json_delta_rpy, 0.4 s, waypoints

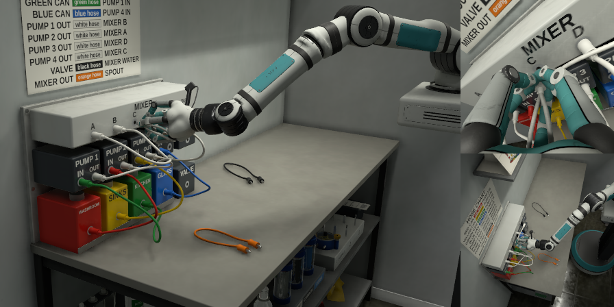R 743 555 300, 98 8 -17, -17 -2 -98, 13, tips 0 -8 141, 9 -7 146, 15 2 143, 8 19 141, -10 0 144. Base. Camera -110 1666 641, 45 -84 -29, -88 -48 3

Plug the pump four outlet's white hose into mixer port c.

{"arm": {"position": {"x": 3.3, "y": -0.6, "z": 0.1}, "rotation": {"roll": 0.1, "pitch": -1.7, "yaw": 0.0}, "thumb": {"thumb_x": 0.0, "thumb_y": 14.7, "thumb_z": -10.8}, "index": {"index_x": -31.9, "index_y": 14.0, "index_z": -29.9}, "middle": {"middle_x": -25.0, "middle_y": -16.8, "middle_z": -22.9}, "ring": {"ring_x": 2.7, "ring_y": -33.0, "ring_z": -20.8}, "little": {"little_x": 31.8, "little_y": 5.9, "little_z": -26.8}}, "base": {"forward": 0.1, "left": 0.0, "turn_left": 0.0}}
